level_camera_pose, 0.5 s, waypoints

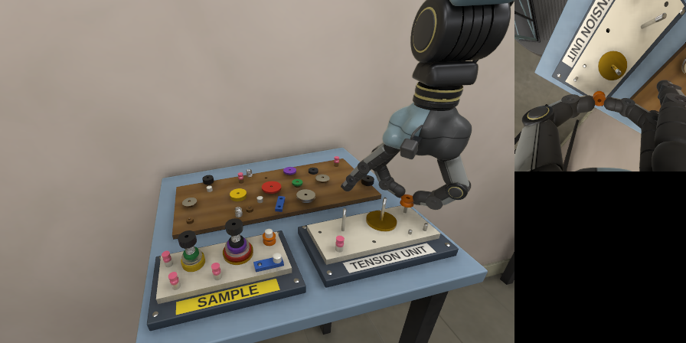R 252 319 422, -3 100 3, -71 -4 70, 14, tips 0 -21 158, 30 103 173, 0 16 160, -30 104 172. Base. Camera 382, -4 50 87, 100 8 0
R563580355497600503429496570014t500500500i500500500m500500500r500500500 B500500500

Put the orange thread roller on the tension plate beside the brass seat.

R563581356497600503429496570000t500503499m500495498
